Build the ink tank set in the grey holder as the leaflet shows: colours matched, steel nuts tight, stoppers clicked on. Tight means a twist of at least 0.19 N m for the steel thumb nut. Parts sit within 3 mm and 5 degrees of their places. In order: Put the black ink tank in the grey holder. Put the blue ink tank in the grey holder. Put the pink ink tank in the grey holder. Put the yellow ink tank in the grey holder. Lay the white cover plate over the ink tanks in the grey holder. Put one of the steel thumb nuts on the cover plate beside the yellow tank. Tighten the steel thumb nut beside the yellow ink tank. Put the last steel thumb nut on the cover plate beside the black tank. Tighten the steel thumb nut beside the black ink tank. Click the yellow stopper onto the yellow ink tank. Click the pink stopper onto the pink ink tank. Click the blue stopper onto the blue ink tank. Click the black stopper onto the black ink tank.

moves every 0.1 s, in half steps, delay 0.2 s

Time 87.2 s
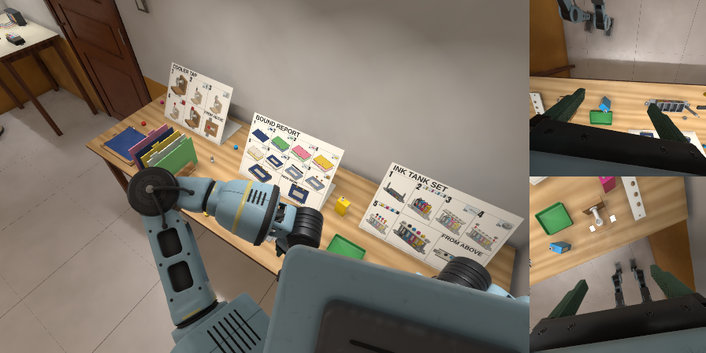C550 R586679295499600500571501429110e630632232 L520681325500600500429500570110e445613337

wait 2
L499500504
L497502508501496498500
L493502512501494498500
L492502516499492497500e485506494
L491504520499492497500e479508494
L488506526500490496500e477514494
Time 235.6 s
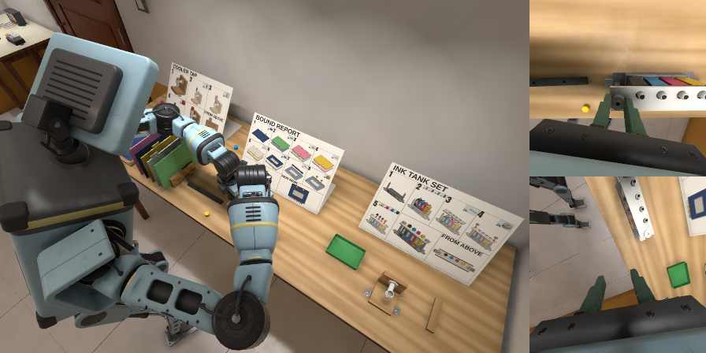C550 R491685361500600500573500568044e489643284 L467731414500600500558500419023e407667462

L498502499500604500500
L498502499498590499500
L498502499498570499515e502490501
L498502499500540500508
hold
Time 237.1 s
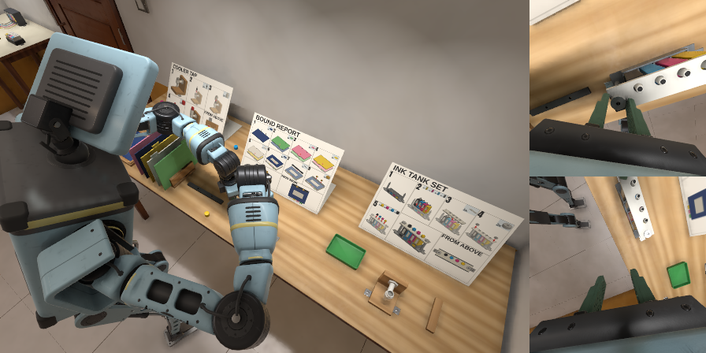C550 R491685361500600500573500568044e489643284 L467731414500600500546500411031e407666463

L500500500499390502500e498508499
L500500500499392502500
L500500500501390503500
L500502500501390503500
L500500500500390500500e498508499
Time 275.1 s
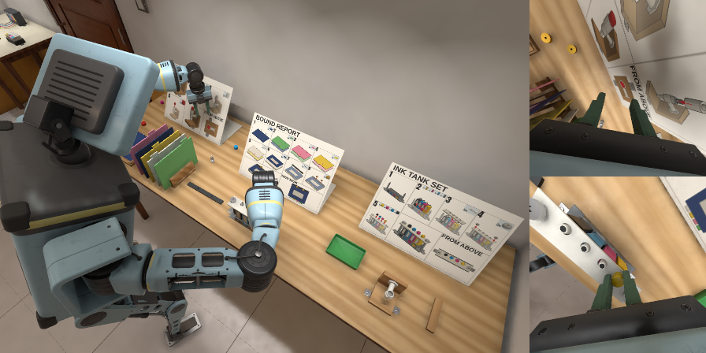C550 R498731395499600500591501542019e493665319 L423717535500600500594500534043e354657499

R500500500500500500515
R500500500500500500509
hold
hold
hold
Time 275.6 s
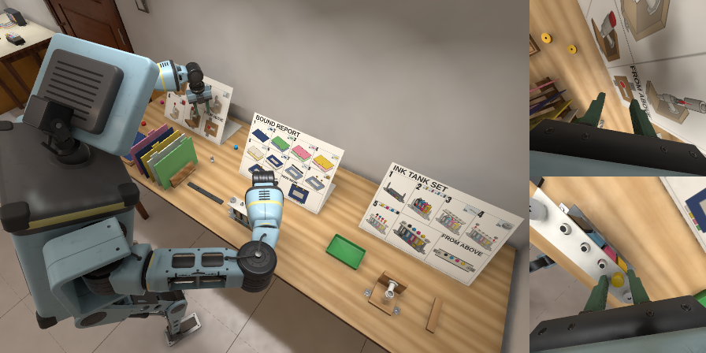C550 R498731395499600500591501542029e493665319 L423717535500600500594500534043e354657499

R500488500 L489500494
R500468500500500500515 L471502485
R494446493 L450504473
R486428486500500500527 L434508465
R482422479 L427508460
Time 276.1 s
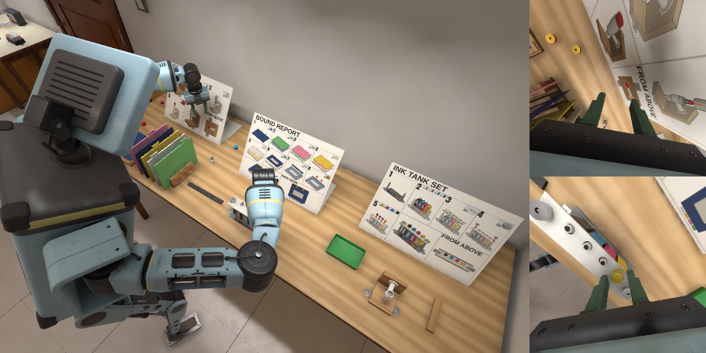C550 R498727395499600500591501542040e493663319 L419717533500600500594500534043e350657500

R479426475499502502509 L431506462
R482442479e502468477 L443504469
R488458485 L461504479
R495478492 L476504489
R499492497
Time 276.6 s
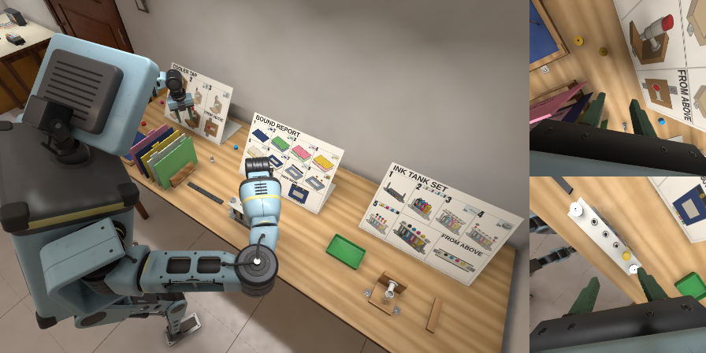C550 R493709390499600500591501542067e494655313 L402719523500600501594500534043e329657500

hold
hold
hold
B501501501
B503505504
B506510509
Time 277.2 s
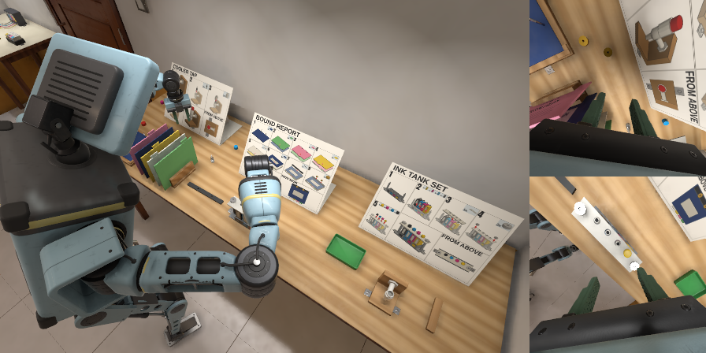C550 R493707389499600500591501542067e494653312 L400719522500600500594500534043e326657500

B509516513
B512521517
L499502502 B515525521
B517528524
B518531527
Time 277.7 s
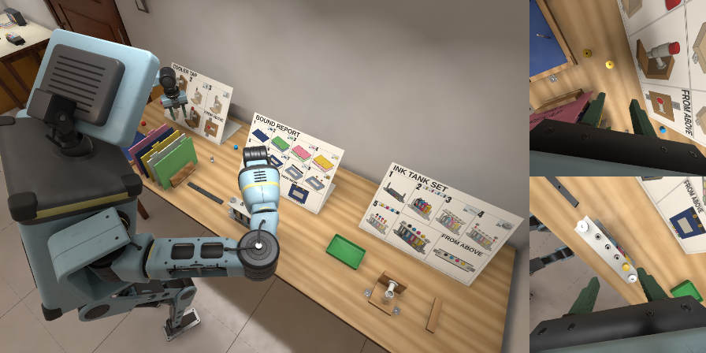C550 R490707403499600500589501546067e496653329 L392719532500600500592500538043e318657508

B520534529
B521536531
B522537531
B522538532
B522538532
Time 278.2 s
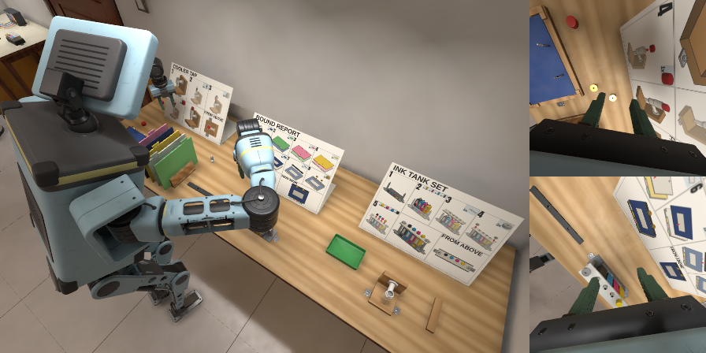C550 R484707433499600500584501554067e496653357 L374719553500600500588500547043e304657520

R498500499 B521537531
B520535529
B518532528
B517529525
B515526522
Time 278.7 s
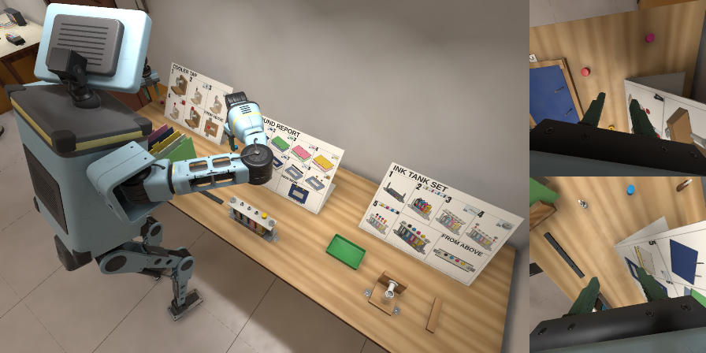C550 R472707470499600499577501563067e493653396 L348719575500600500582500557043e283657535

B513522518
B510517515
B507511510
B504506506
hold
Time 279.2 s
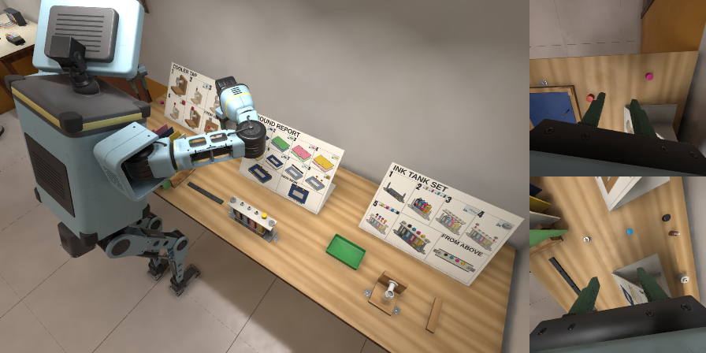C550 R461707493499600499572501569067e488653421 L330719589500600500578500563043e268657543

hold
L513516511
L528538529
L543562546
L554574556
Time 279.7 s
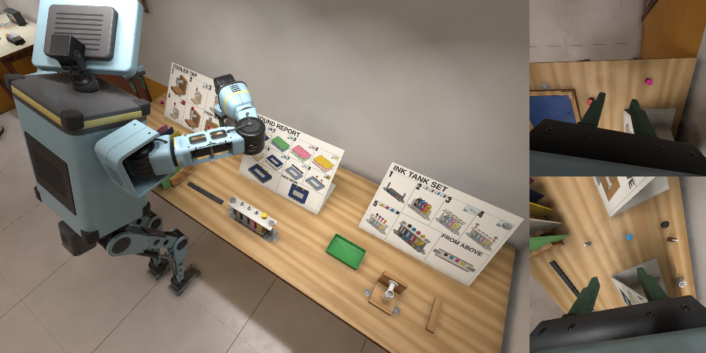C550 R460707495499600500571501570067e488653424 L329720591500600500577500564043e267657544

L556576557
L551570553
L538554542
L526536529
L512516515
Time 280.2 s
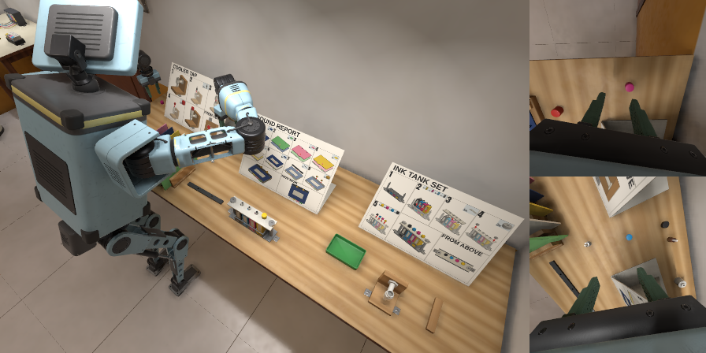C550 R460707496499600499571501570067e488653424 L341738604500600499577501564043e289667551

hold
L500500500
hold
hold
hold
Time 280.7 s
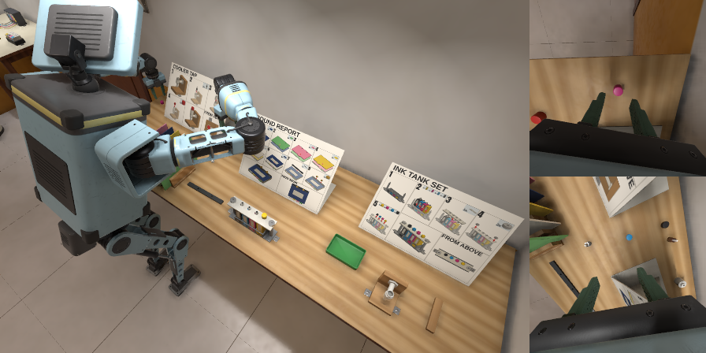C550 R460707496499600499571501570067e488653424 L345743608500600500577500564043e296669551

hold
hold
L499500502
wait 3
L499516502500500500497
L497532503500500500490
L497540503500500500496
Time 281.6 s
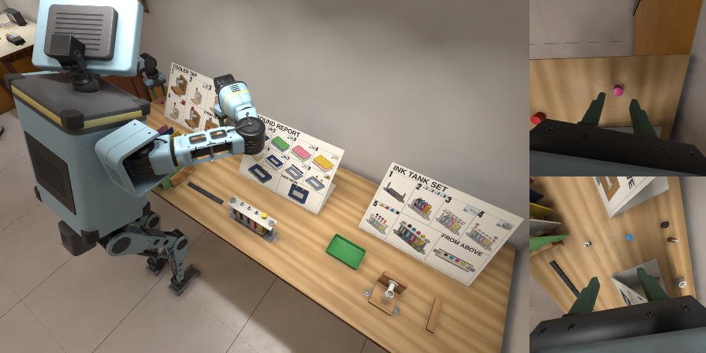C550 R460707496499600499571501570067e488653424 L345743608500600500577500564043e296669551

L497538501
L500534500
L500528500e510506497
L500516500
hold
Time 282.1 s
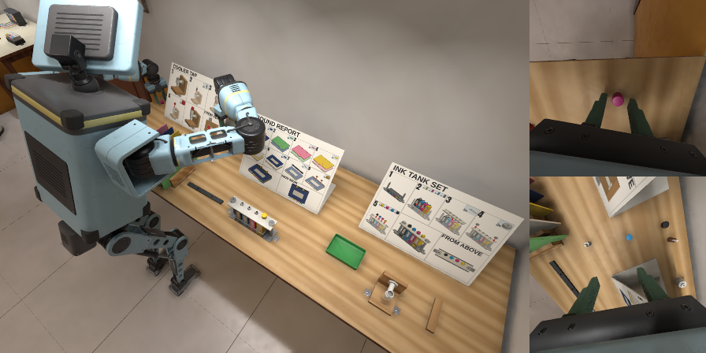C550 R460707496499600499571501570067e488653424 L344752609500600500577500564036e299674550

hold
L500500500500500500470
hold
hold
hold
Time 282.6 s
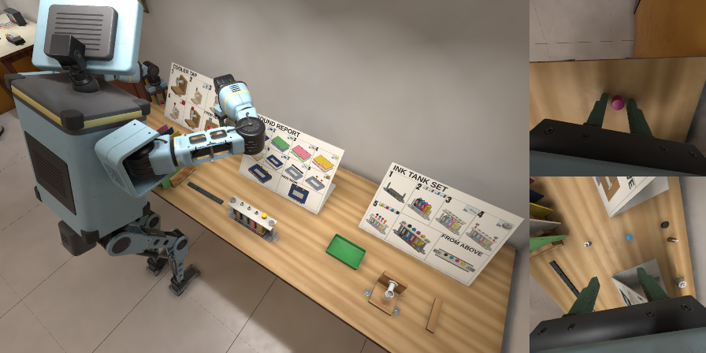C550 R460707496499600499571501570067e488653424 L344754609500600500577500564027e300674550

hold
hold
R501518509500506500497 L500476500
R502540518500510500490 L500450500500502500500
R505564527500516500494 L499422502501514498500
R507580534501522498494 L501406496500528500500
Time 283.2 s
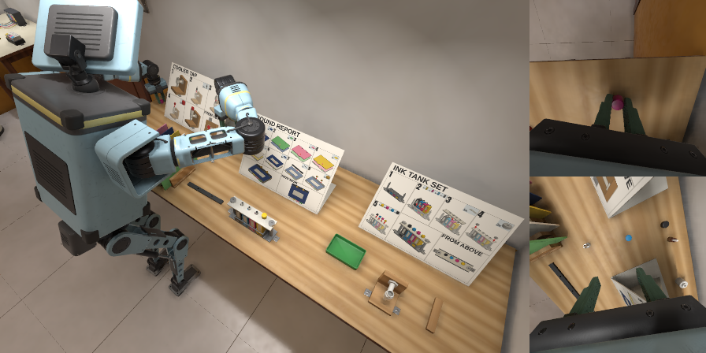C550 R460709497499600499573501568057e487654424 L344751609500600500577500564020e299673551

R506594541501524498500 L510398478500542500500
R506598543503526499494e477542539 L521408454498552499500e465454502
R506590541503524499500 L532444424498552499500
R507574534501520498500 L543480401497550501500
R504556525501516498500 L548504388499546502500
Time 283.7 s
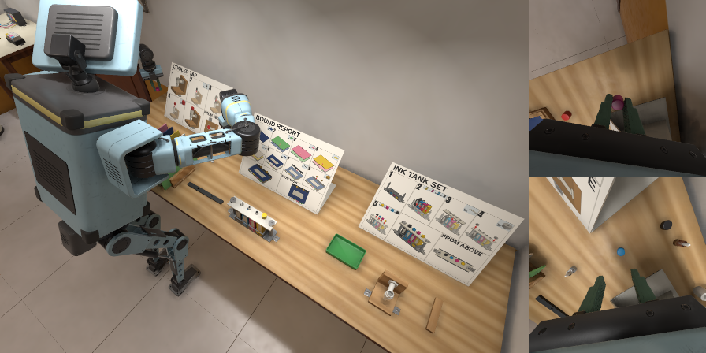C550 R461732507499600500586501551046e483664432 L347727602501600501594499534020e290662552

R503536516503510499500 L550508386498544499500
R504518508503506499500 L550510386498544499500
R501506503501502498503 L550510386498544499500e516504504
R499500502500500500500 L548510386498544499500e524504505
R500498500500500500495 L548508388498544499500e532508505
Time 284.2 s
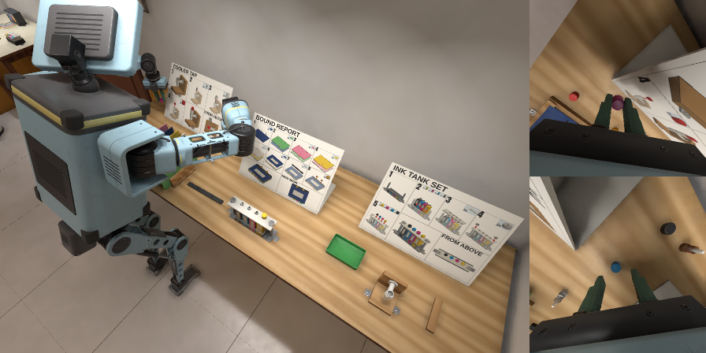C550 R462743512500600500591500541046e478671438 L360728573500600501600500492020e286663551

R500498500 L544508399498540499500e541510504
L538508414500534500500
L527506438500524500500
L518504458498516499500
L510500478498508499500
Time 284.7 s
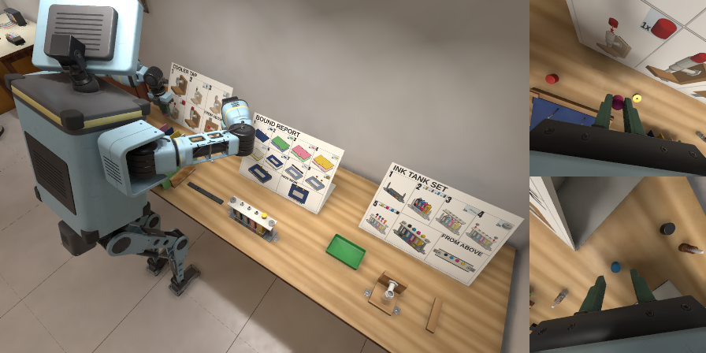C550 R462743512500600500591500541044e478671438 L372730547500600500591500458020e294664552

hold
hold
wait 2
R497518501500500500496
R496534500500500500493
R496542500
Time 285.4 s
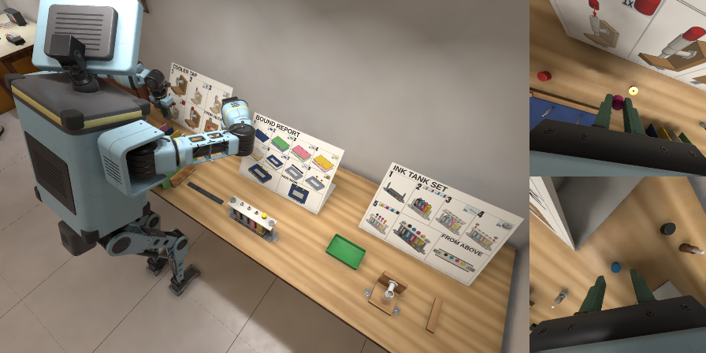C550 R462743512500600500591500541044e478672438 L374730543500600500588500453020e297665552

R497538501
R498534499
R498526499
R500514500
R500504500500498500503
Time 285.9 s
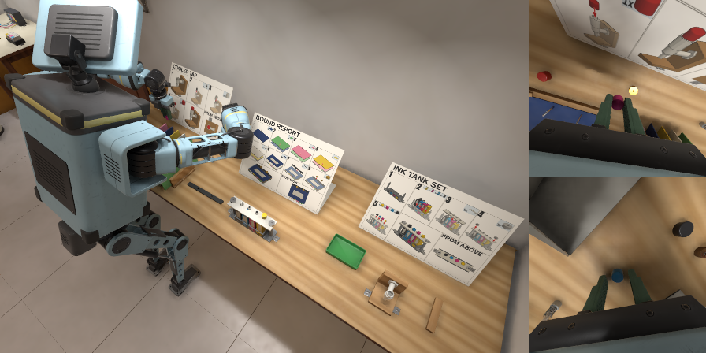C550 R461753512500600500591500542037e476676439 L374730543500600500588500453020e297665552

hold
R500500500500500500466
hold
hold
hold
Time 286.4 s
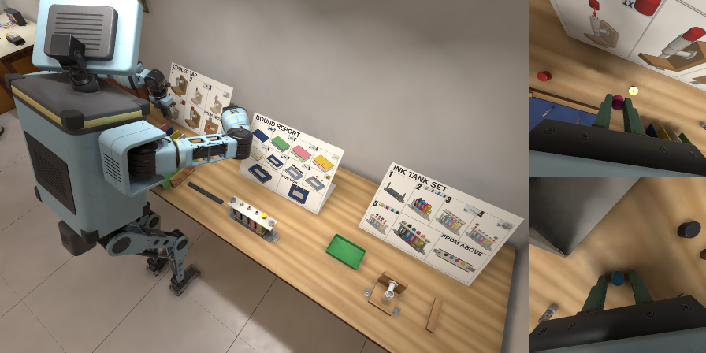C550 R461754512500600500591500542032e475677439 L374730543500600500588500453020e297665552

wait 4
R499500502
hold
hold
hold
R500480500 L500476500500510500500
R494458498500498500500e512474496 L500452500500520500500
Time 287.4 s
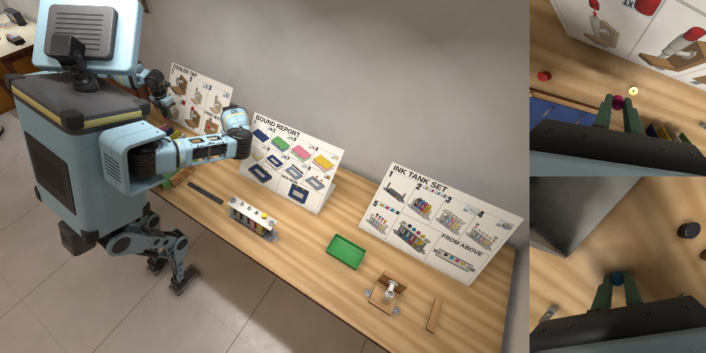C550 R461755512500600500591500542020e475677440 L374730543500600500588500453020e297665552

R474440488500488500500e516464491 L499444502500522500500
R451436478499476502500e517466489 L498456499500518500500
R432432471499466502500 L500474500500510500500
R421432467498460499500
R419430466498458499500 L500500500
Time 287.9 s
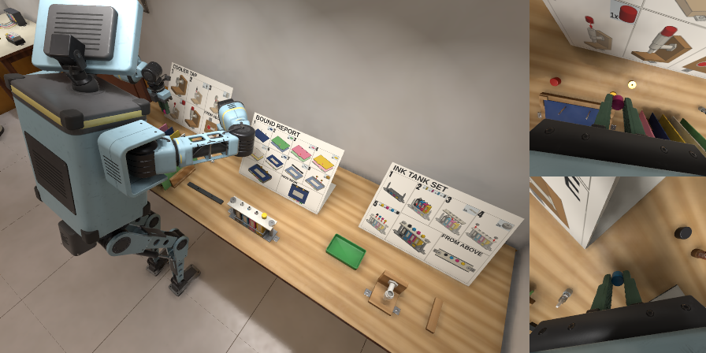C550 R456743510500600501587500550020e478671438 L374720543501600500581499441020e297660553

R421432467499460502500
R428440469499464502500
R439448475497468501500
R456462482498478499500
R470476489500486500500
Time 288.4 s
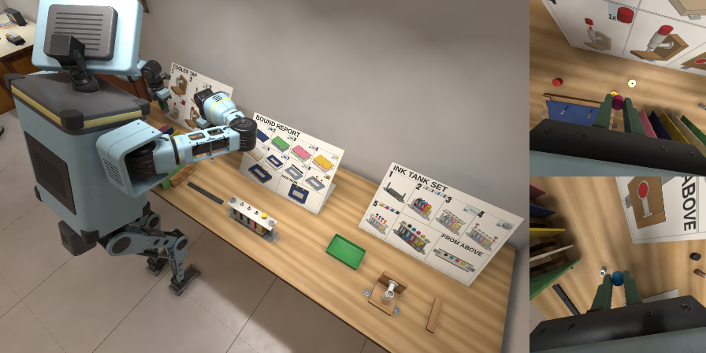C550 R435725500500600501563499578020e480664438 L374719543500600499580499440020e297660553

R485488494499492502500
hold
hold
R500500500
hold
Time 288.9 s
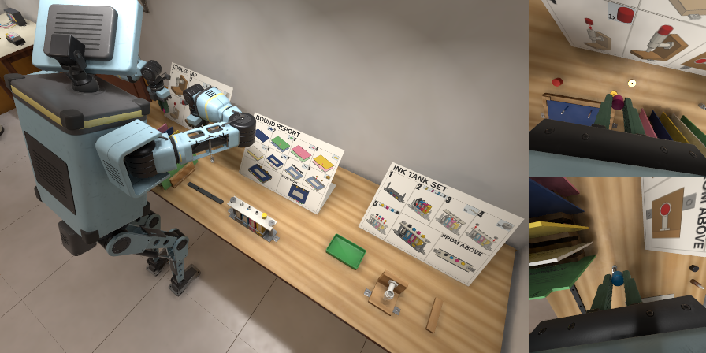C550 R428719497500600500553500585020e479661440 L374719543500600499580499440020e297660553

B500499500
B500496500
B499493500
B499490500
B499487500
B498484501
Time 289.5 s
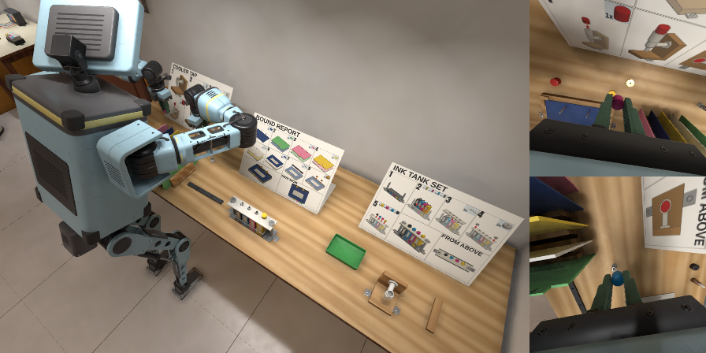C550 R430719496500600500553500585020e481661438 L376719542500600499580499440020e299660551

B498482501
B497479500
B497476500
B497474500
B497472500
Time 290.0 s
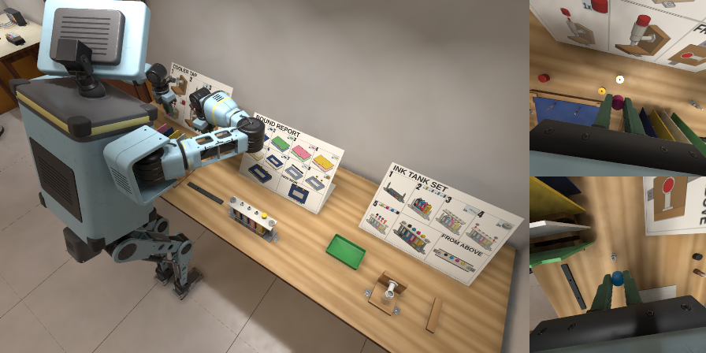C550 R437719490500600500553500585020e487661433 L382719536500600499580499440020e304660546

B497470500
B497468500
B496466501
B496465501
B496464500
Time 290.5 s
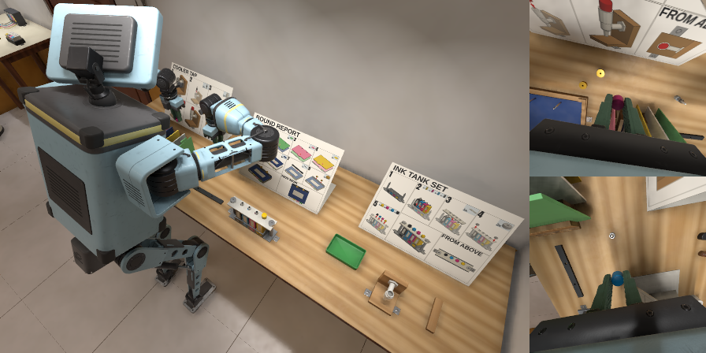C550 R450719478500600500553500585020e502661420 L396719524500600499580499440020e319660533

B496462500
B495461500
B495460500
B495460500
B496460501
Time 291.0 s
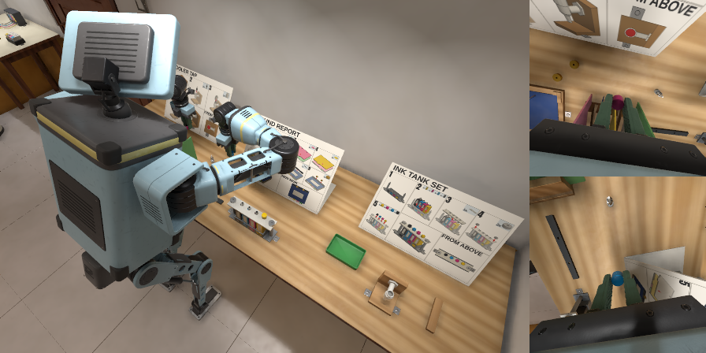C550 R464719465500600500553500585020e514661409 L409719511500600499580499440020e331660522

B496460501
B496460500
B495461500
B495461500
B496462501
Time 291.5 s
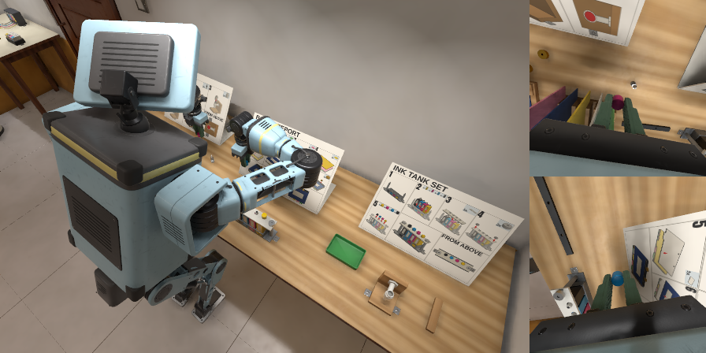C550 R482719450500600500552500585020e533661392 L427719495500600499580499440020e350660505

B496463501
B496464500
B496465500
B496467500
B496469500
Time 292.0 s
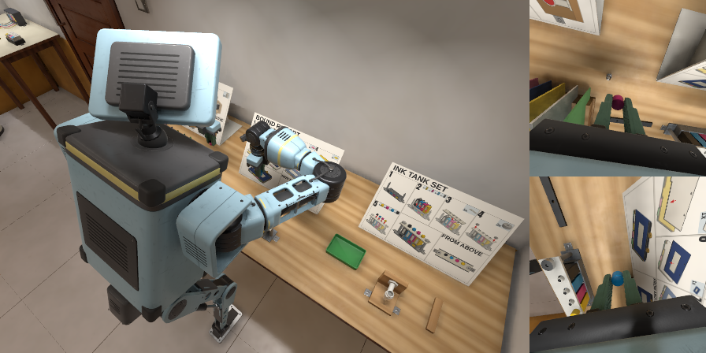C550 R495719438500600500552500585020e545661382 L440719483500600499580499440020e362660494

B497472500
B497474500
B497475500
B498477501
B498480501
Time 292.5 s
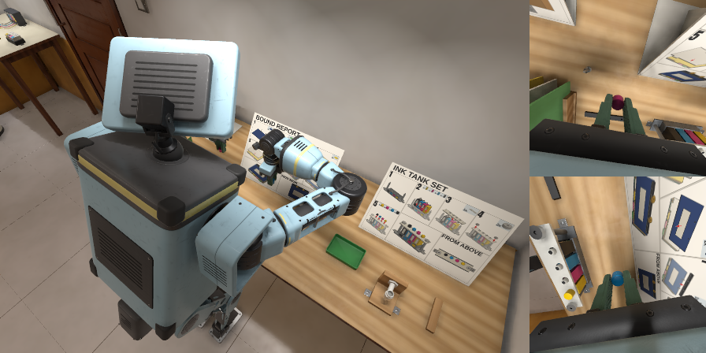C550 R508719426500600500552500585020e559661369 L453719472500600499580499440020e376660481

B498484500
B498486500
B499489500
B499492500
B499495500
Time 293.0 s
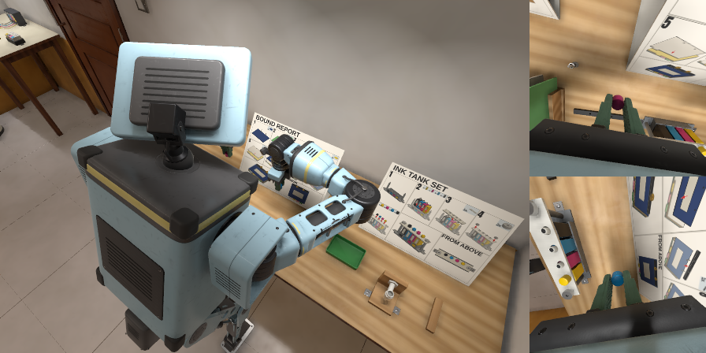C550 R514719421500600500552500585020e566661363 L459719466500600500580499441020e382660475

hold
hold
hold
hold
hold
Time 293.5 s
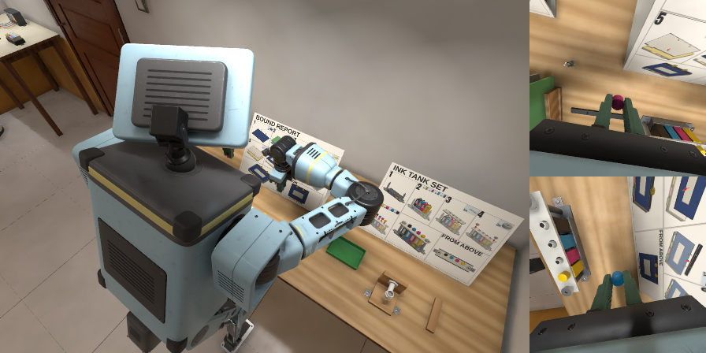C550 R515719420500600500552500585020e567661362 L460719465500600500580499441020e383660474

R482502491500494500500
R461504484500486500500
R441506476500476500500
R426506470500470500500
R411508465500466500500
R407510464500466500500
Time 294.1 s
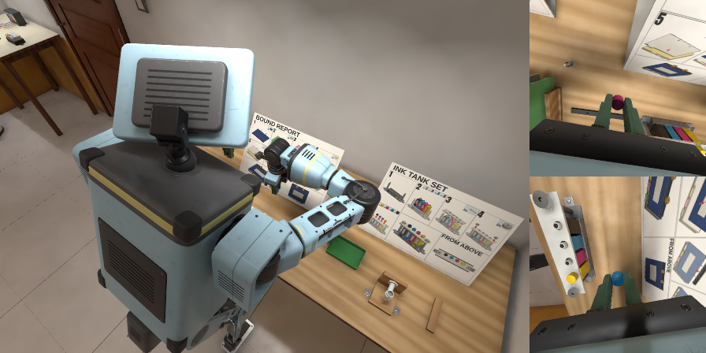C550 R508720417500600500543500590020e565662365 L460719465500600499580499441020e383660474

R414510466500468500500
R429506472500472500500e466502541
R448504479499480502500
R467502486499486502500
R484502492
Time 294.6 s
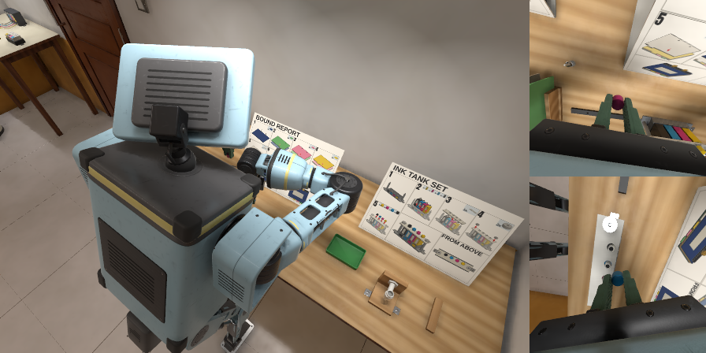C550 R485722408500600501515499599020e556665376 L460719465500600499580499441020e383660474

hold
hold
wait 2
R500502500
R503506499
R505510498
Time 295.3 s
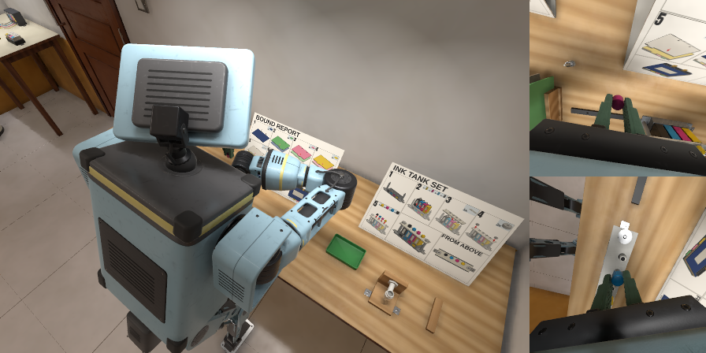C550 R481722405499600500509500600020e554665378 L460719465500600499580499441020e383660474

R505510498
R503510497
R503510497
R505510498
R505510498
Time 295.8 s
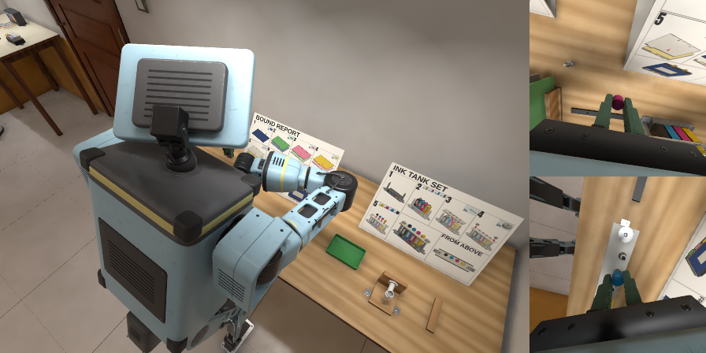C550 R482725405499600500509500600020e554667377 L460719465500600499580499441020e383660474

R503512497
R501512498
R501510498
R502510501
R502512501
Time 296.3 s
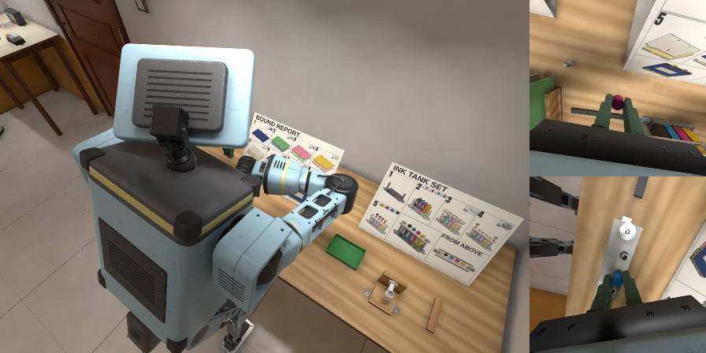C550 R483728404499600500509500600020e555669376 L460719465500600499580499441020e383660474

R500512500
R500512500
R500512500
R500512500
R499514497
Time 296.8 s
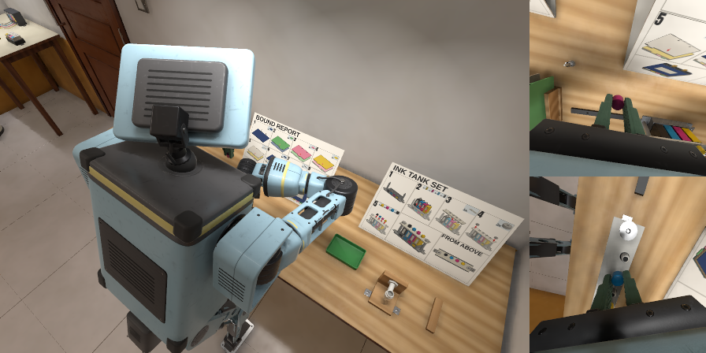C550 R483731404499600500509500600020e555670375 L460719465500600499580499441020e383660474

R498500499
hold
hold
hold
hold
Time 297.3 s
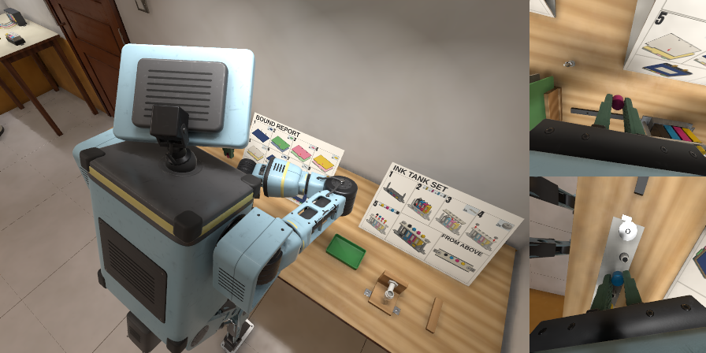C550 R483731405500600500509500600020e555670376 L460719465500600499580499441020e383660474

hold
R499500497498500499515
R499500497498500499509
hold
hold
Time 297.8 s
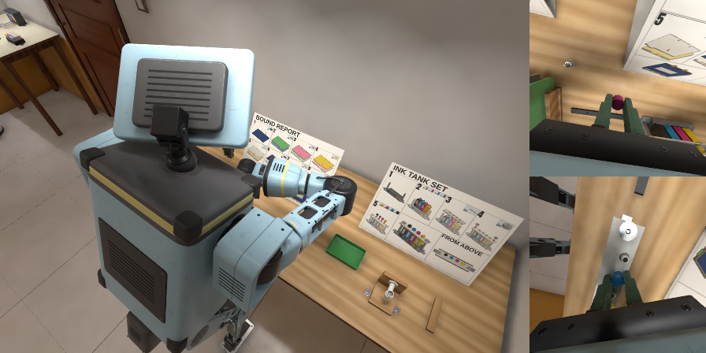C550 R483731404500600500509500600028e555670376 L460719465500600499580499441020e383660474

R502488501 L504500489500506500500
R504466501 L514502469500514500500
R526452505500500500506 L525502443500526500500
R562454512 L536504419500536500500
R594460516500500500508 L543504401500544500500
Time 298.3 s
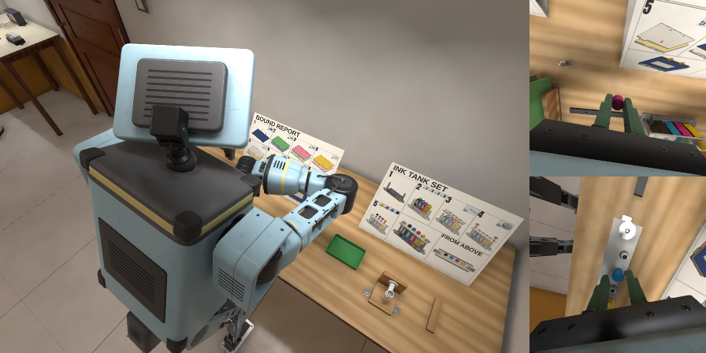C550 R483726404500600500509500600029e555668376 L462719461500600499576499435020e385661475

R612466520 L548506392500548500500
R618468520500500500508 L550506388500550500500e596506488
R620468523 L548506388500550500500
R620468523500500500507 L550504388500550500500
R620470523 L548506388498550499500
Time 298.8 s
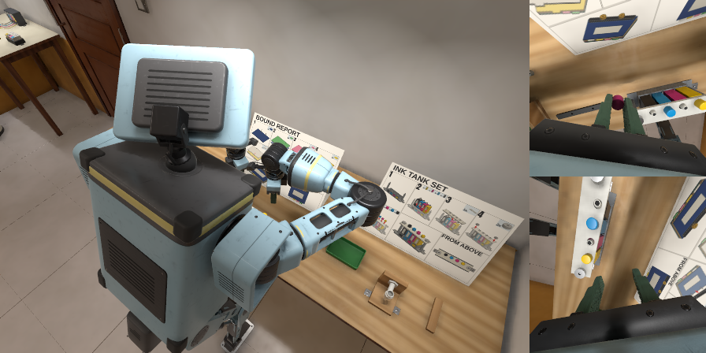C550 R510716410500600500509500600051e568660361 L475721434500600500542500409020e405663474

R612472520501500498506 L545504395499548497500
R600474518 L541504406501542498500
R580478515 L531502426500534500500
R558484511 L523502449498524499500
R534490506e502488494 L513502471498514499500
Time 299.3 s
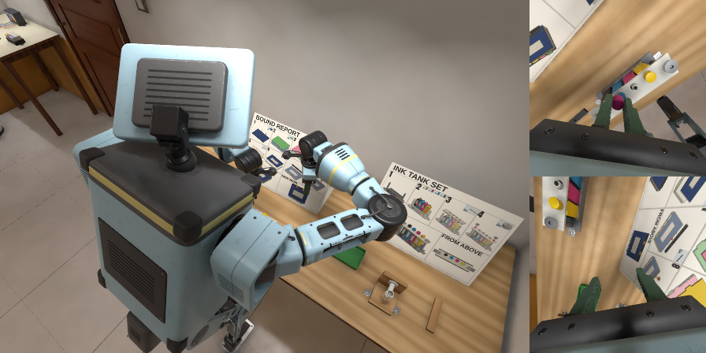C550 R540708415500600500509500600064e575654347 L487722406500600501500501400020e433666464

L505502487
R502500501500500500505
hold
R500500500500500500497
hold
